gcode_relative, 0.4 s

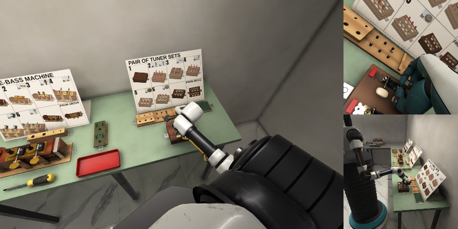R 425 -397 43, 0 0 -100, 92 -39 0, 0, tips 18 35 106, 19 55 108, 7 44 67, -10 41 60, -22 40 55. Base. Head -38 52. Camera 50 -51 747, 49 -38 -78, -62 -79 0

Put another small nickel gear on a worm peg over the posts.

G91 G1 X0.0 Y0.0 Z0.0 A0.0 B0.0 C0.0 S11.9
M100 (thumb) -0.1 -8.9 1.0
M100 (index) -1.0 10.4 0.6
M100 (middle) 0.0 -0.5 3.2
M100 (ring) 0.0 0.0 1.5
M100 (little) -0.3 0.0 1.4
